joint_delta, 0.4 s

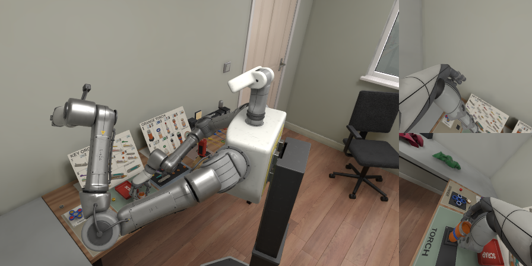R joints 50 28 -81 99 32 -47 37, 560 61 96, -1 0 -100, 56 83 -1, 33, tips 14 25 134, 26 75 135, 7 75 135, -11 44 66. L joints 48 57 1 122 67 -89 91, 642 279 648, 27 -74 -62, -92 -38 5, 104, tips 9 10 133, 25 -112 135, 6 -113 135, -11 -113 131. Torso joints 887. Base. Camera -113 878 1152, 34 -77 -53, -90 -43 5

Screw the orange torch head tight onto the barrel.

R409428568499299294750485t502523493i499489497m500489496r500501496 L500500500499499500500500 B500500500
